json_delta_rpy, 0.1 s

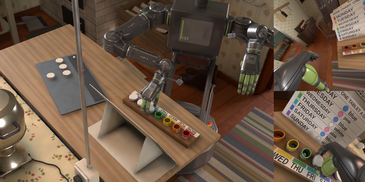R 475 -134 54, 0 0 -100, 88 -48 0, 37, tips 15 21 124, 23 71 125, 5 74 124, -10 43 56, -22 42 50. L 437 246 285, 0 0 -100, -100 0 0, 96, tips 15 12 123, 21 -106 124, 4 -106 125, -13 -107 122, -28 -104 102. Base. Camera 1689 77 1262, -72 -17 -67, -26 96 4

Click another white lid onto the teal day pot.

{"right": {"position": {"x": -0.3, "y": 0.3, "z": 0.1}, "grip": 0.47, "thumb": {"thumb_x": -0.2, "thumb_y": -4.2, "thumb_z": 0.1}, "index": {"index_x": 0.1, "index_y": 3.5, "index_z": 0.1}, "middle": {"middle_x": 0.0, "middle_y": 3.5, "middle_z": 0.1}, "ring": {"ring_x": 0.0, "ring_y": -0.6, "ring_z": 1.2}}}
